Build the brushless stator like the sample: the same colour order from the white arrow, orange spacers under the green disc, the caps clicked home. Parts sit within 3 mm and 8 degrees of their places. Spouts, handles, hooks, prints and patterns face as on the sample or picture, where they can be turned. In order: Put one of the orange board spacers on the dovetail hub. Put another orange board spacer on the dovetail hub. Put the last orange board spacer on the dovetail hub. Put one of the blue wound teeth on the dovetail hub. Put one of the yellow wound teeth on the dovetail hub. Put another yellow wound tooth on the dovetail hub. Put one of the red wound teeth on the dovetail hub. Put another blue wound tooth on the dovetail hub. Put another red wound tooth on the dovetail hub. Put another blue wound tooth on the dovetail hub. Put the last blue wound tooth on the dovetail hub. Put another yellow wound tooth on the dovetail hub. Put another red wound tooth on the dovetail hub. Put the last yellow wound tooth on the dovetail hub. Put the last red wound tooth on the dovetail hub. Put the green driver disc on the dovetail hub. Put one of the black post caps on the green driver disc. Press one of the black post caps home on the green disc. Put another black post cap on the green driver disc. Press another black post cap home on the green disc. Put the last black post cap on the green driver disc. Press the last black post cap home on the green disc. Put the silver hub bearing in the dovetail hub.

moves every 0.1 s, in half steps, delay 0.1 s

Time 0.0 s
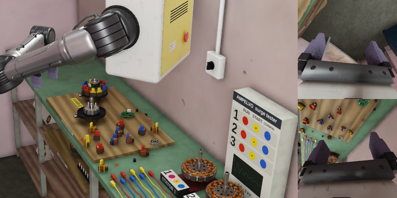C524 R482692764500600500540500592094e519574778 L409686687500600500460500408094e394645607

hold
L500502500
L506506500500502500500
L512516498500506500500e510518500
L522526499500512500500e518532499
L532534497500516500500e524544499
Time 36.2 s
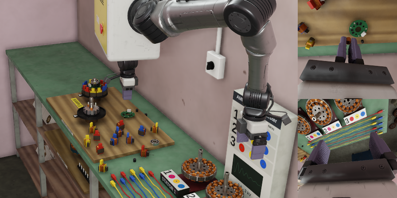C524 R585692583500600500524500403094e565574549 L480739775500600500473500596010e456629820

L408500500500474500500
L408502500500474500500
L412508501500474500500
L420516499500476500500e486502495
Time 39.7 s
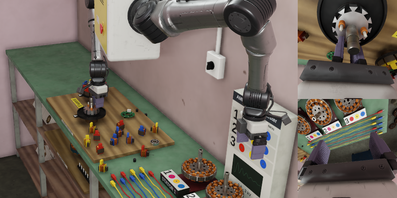C524 R585692583500600500524500403094e565574549 L451751775500600499447501585018e448633815

L500456500
L500434502
L500428502
L504444494500498500500
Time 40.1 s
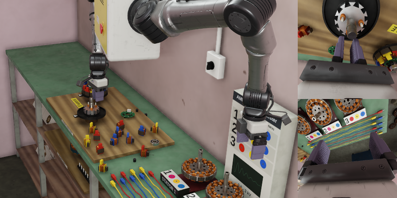C524 R585692583500600500524500403094e565574549 L452739775500600499447500585018e451623819

L509474484500494500500
L521496467500484500500
L536502447500474500500
L547500432500468500505
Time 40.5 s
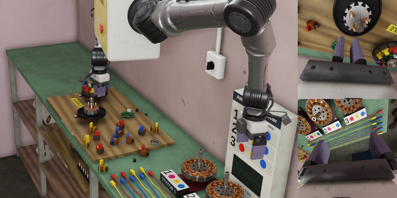C524 R585692583500600500524500403094e565574549 L456735769500600499438500578018e450625819

L553500424500466500500
L553500422500464500500
L555500420500464500500
L555506420500462500500
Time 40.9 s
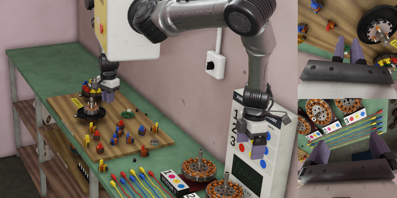C524 R585692583500600500524500403094e565574549 L467735752500600500419500559023e446638813

L553516420500462500500e488588447
L555528420500462500500e492596438
L555544422500464500500e493600424
L551552424500464500500e495596416
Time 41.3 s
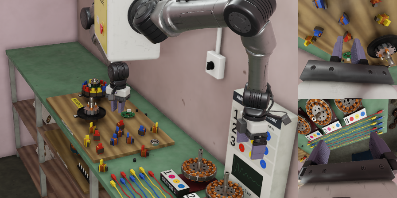C524 R585692583500600500524500403094e565574549 L479741735500600500406500534023e444659799

L549556426500466500500e501586414
L540548440500472500500e507566428
L528534461500482498500
L515520481500490498500
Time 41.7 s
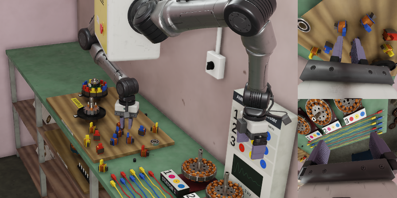C524 R585692583500600500524500403094e565574549 L488751722500600500401500514023e444673784

hold
hold
hold
L500500500
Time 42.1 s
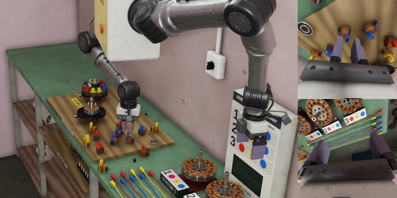C524 R585692583500600500524500403094e565574549 L488752721500600500401500513023e444674783

L500502500
L500514500
L500526500
L502532500
L502530500500498500500
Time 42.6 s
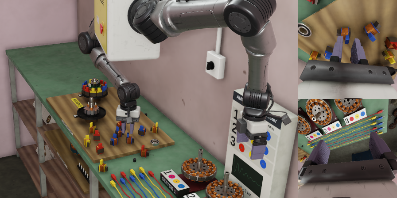C524 R585692583500600500524500403094e565574549 L488756721500600500401500513023e445676781

L500518500
hold
hold
L500500500500500500478
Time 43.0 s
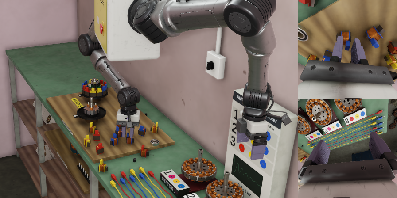C524 R585692583500600500524500403094e565574549 L488759721500600500401500512023e445676780

hold
hold
hold
hold
hold
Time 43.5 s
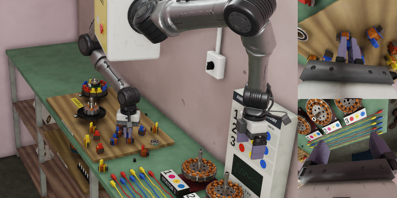C524 R585692583500600500524500403094e565574549 L488759721500600500401500512008e445676780

L500498500
L500490500
L498476502
L492458510500502500500
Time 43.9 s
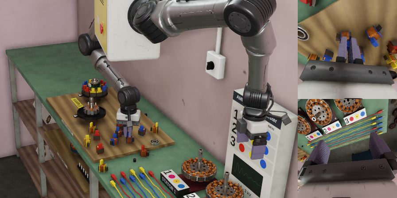C524 R585692583500600500524500403094e565574549 L488757721500600500401500512008e444675781

L483444517500504500500e493470536
L467438535502508500500
L452438550502512500500
L442438560500514500500
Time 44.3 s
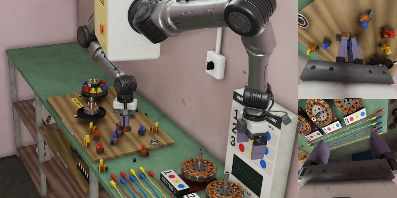C524 R585692583500600500524500403094e565574549 L482744728500600500402500517008e441665791

L439436564500514500500
L437438566500514500500
L435442564500514500500
L437454564500516500500e520402565
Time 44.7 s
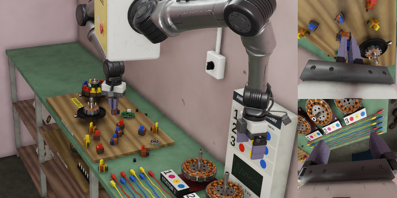C524 R585692583500600500524500403094e565574549 L468731742501600500404501528008e440644807

L437468564500516502500
L439484564500514502500
L437496564500514500500
L435500564500514500500
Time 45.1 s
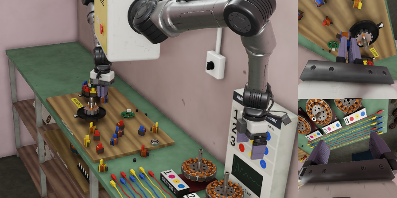C524 R585692583500600500524500403094e564574549 L455727756500600500408500538008e445627817

L435500564500514500500
L437500564500514500500
L437500564502514500500
L442500562502514500500
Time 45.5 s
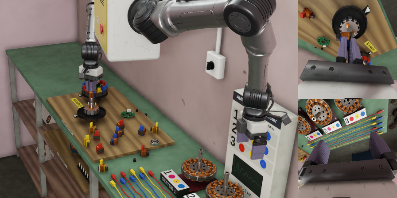C524 R585692583500600500524500403094e564574549 L441727770500600500412500548008e450617820

L446502556500514502500
L460512540500510502500
L475524525
L490542510500502500500
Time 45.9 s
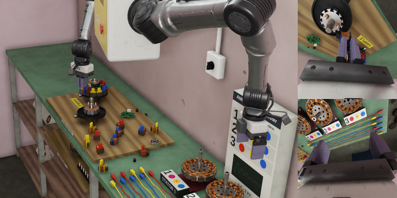C524 R585692583500600500524500403094e564574549 L432729779499600500416500554008e450616821

L498554504
L500550500
L500534498
L502516500
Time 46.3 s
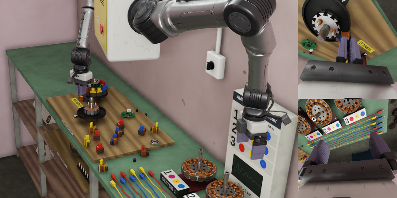C524 R585692583500600500524500403094e564574549 L432739779500600500416500555008e445622818

hold
hold
hold
hold
L498502500500500498500
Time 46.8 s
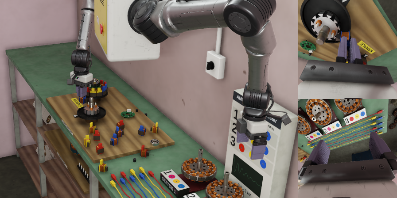C524 R585692583500600500524500403094e564574549 L432740779500600500416500555008e445623818

L498506500
L498508500
L502510500498500500500
L502510500
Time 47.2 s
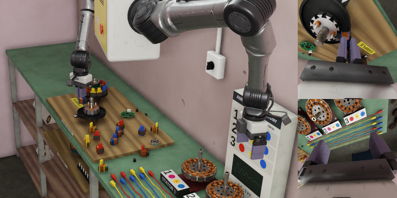C524 R585692583500600500524500403094e564574549 L432742779500600499416501555008e444624817

L500510500
L500512500
L500512500
L500510500
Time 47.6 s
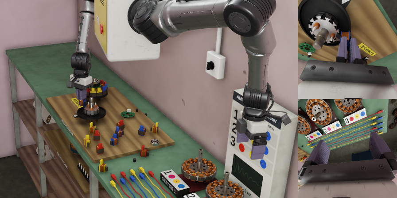C524 R585692583500600500524500403094e564574549 L432744779500600499416501555008e443626816

L500510500
L500510502
L500508500
hold
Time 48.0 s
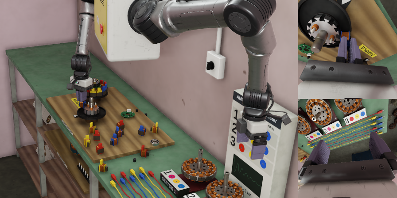C524 R585692583500600500524500403094e564574549 L432746779501600499416501555008e442627815

hold
L500506500
L500508500
L500512500
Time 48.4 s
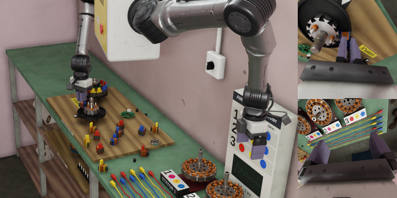C524 R585692583500600500524500403094e564574549 L432746779501600499416501555008e442627815

L500516500
L500518498
L500518498
L500516498
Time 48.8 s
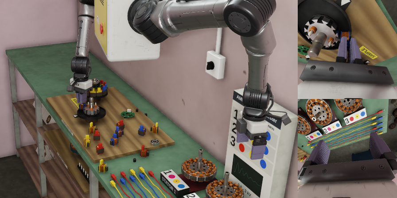C524 R585692583500600500524500403094e564574549 L432749779501600499416501555008e441629814

L500512498
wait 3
L500506498
L500502498502500500510
L500500498500500500507
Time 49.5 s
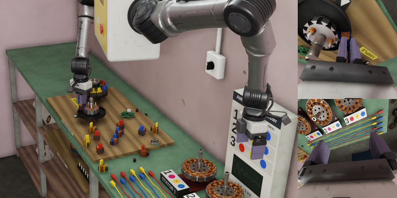C524 R585692583500600500524500403094e564574549 L432749779501600499416501555008e441629814

hold
hold
hold
hold
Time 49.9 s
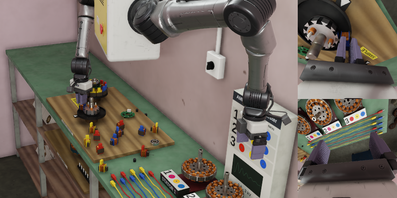C524 R585692583500600500524500403094e564574549 L432749779501600499416501555015e441629814

L502498502
L502486500
L500468498
L502446492500498500500
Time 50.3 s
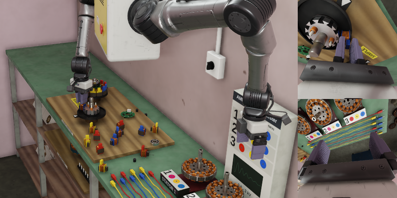C524 R585692583500600500524500403094e564574549 L432746779501600499416501555015e442627815

L509432480500496500500
L518440459500492500500
L524460439500488502508
L529490427500488502500
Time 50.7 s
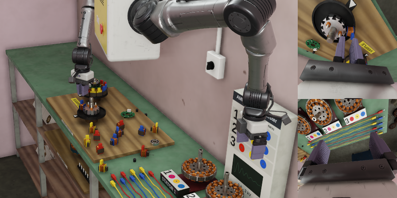C524 R585692583500600500524500403094e564574549 L436734771500600499413500550015e445621818

L531518423500488500500e471552473
L531542423502486500500e464572461
L533558423500486500500e464584451
L531564425500486500500
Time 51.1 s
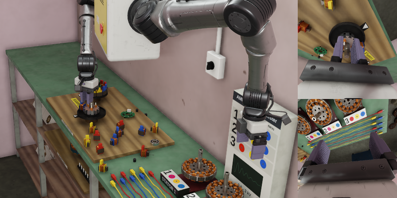C524 R585692583500600500524500403094e565574549 L442741754500600500409500541023e438635810

L529562433500488500500
L520548451500492500500
L513532470500494500500
L504514488
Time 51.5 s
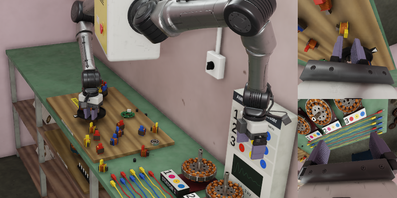C524 R585692583500600500524500403094e565574549 L447752743500600500406500535023e434649800

hold
hold
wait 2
L502514500
L502528500
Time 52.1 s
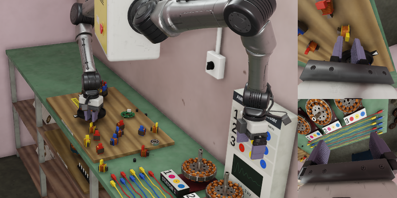C524 R585692583500600500524500403094e565574549 L447753743500600500406500534023e434650799

L502532500
L500530500
L500518500
L500506500
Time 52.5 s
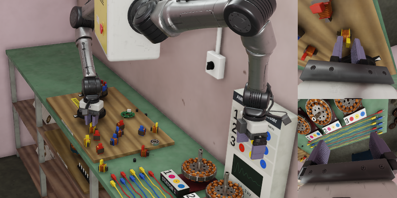C524 R585692583500600500524500403094e565574549 L447759743500600500406500534023e433653797

hold
L500500500500500500478
hold
hold
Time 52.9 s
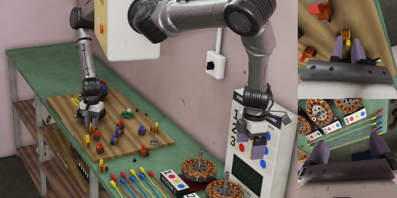C524 R585692583500600500524500403094e565574549 L447759743500600500406500534023e433653797

hold
hold
L500500500
L500498500
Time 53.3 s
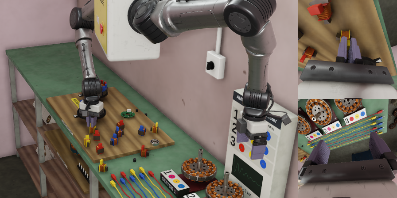C524 R585692583500600500524500403094e565574549 L447759743500600500406500534008e433653797

L500486500
L500468502
L498444510500504500500e509464532
L495424522500510500500e516446547
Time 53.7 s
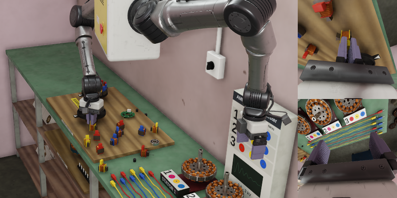C524 R585692583500600500524500403094e565574549 L447753744500600500406500535008e434649800

L492414540500520500500e524428557
L486414555500530500500e534416561
L485416565500534500500
L485420571500536500500
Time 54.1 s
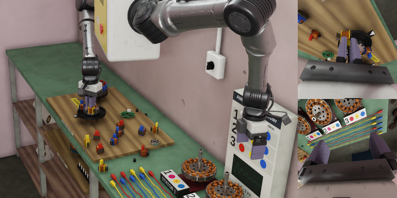C524 R585692583500600500524500403094e564574549 L445734754500600500415500553008e441631813

L485438571500538500500
L483458571500538500500
L483478571500538500500
L483494571500538500500
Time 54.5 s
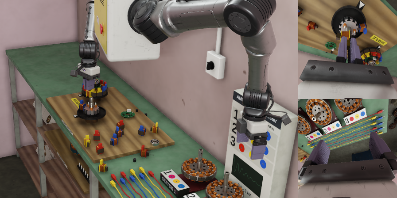C524 R585692583500600500524500403094e564574549 L441724770500600500433500574008e452615821

L485510567500536500500
L488520562500532500500
L492534546500522500500
L495544528502514500500
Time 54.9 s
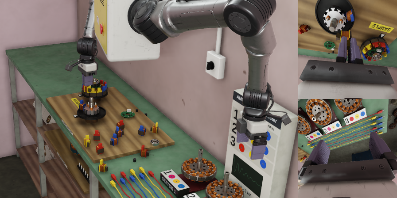C524 R585692583500600500524500403094e564574549 L439728783500600500452500588008e455612823

L496550510
L498548502500502500500
L500538500
L500524500
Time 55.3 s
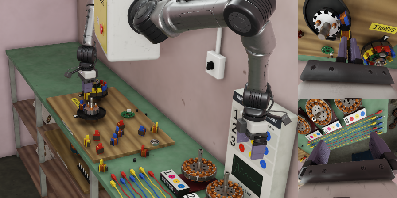C524 R585692583500600500524500403094e564574549 L438738784500600500455500589008e450619820

L500512500
hold
hold
hold
L500500502
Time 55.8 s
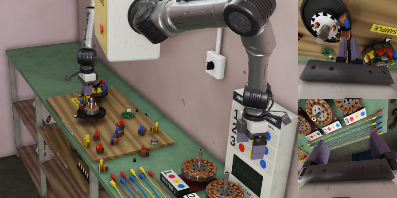C524 R585692583500600500524500403094e564574549 L438740784500600500455500589008e449621820

L500502502498500500500
L498506502
L498508500
L500510498
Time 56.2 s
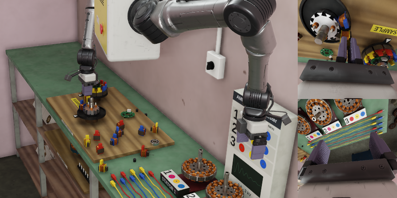C524 R585692583500600500524500403094e564574549 L438741785500600499455501589008e449621819

L502512500
L500512500
L498510500
L500510500
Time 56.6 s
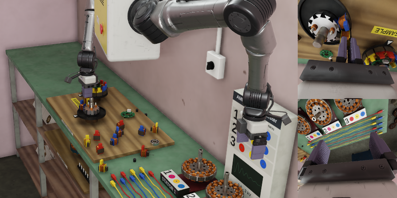C524 R585692583500600500524500403094e564574549 L438744784500600499455501589008e448623818

L500510500
L500512500
L500512500
L500512500
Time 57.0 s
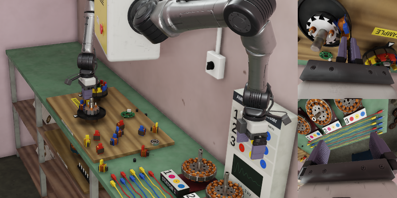C524 R585692583500600500524500403094e564574549 L438746784500600499455501589008e447625818

L500512500
L500514500
L500516500
L500516498
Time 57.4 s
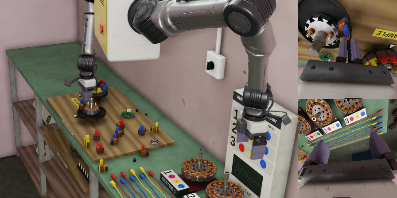C524 R585692583500600500524500403094e564574549 L438748785500600499455501589008e446627817

L500516498
L500514500
hold
L500506498
L500502498
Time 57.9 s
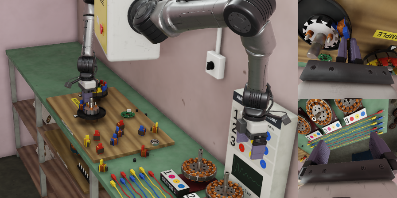C524 R585692583500600500524500403094e565574549 L438749785500600499455501589008e445628816

L500500498
hold
L500500500
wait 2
L500500500500500500510
L500500500500500500507
hold
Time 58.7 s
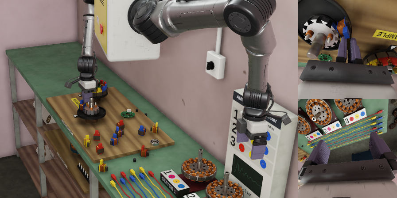C524 R585692583500600500524500403094e564574549 L438749784500600500455500589008e445628816

hold
hold
hold
L500494500
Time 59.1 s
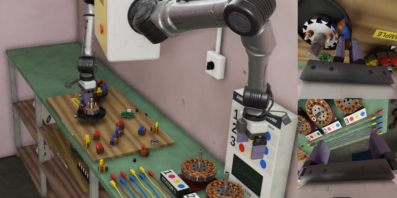C524 R585692583500600500524500403094e564574549 L438749784500600499455501589015e445628816

L500482500
L500464500
L500446500
L500444494
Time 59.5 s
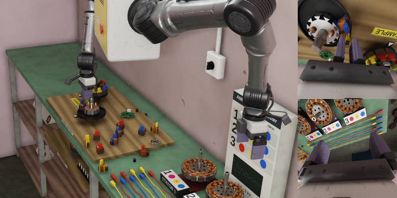C524 R585692583500600500524500403094e564574549 L438742784500600499455500589015e448622819

L503456482500502500500
L506474458500504500500
L509490430500506500500
L509498410500508500508
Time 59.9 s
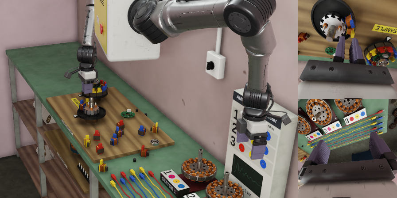C524 R585692583500600500524500403094e564574549 L439735776500600500457500590015e449620819

L510502400500510500500
L512506398500510500500
L512512396500510500500e464568461
L512520396500510500500e468578453
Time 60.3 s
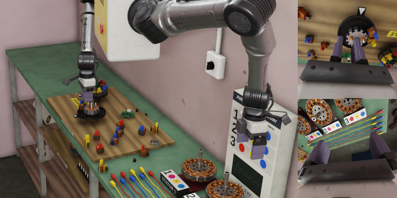C524 R585692583500600500524500403094e565574549 L441736754500600500464500593023e441633812

L512532396500510500500
L512540396500510500500
L512542396500508500500
L512540402500508500500
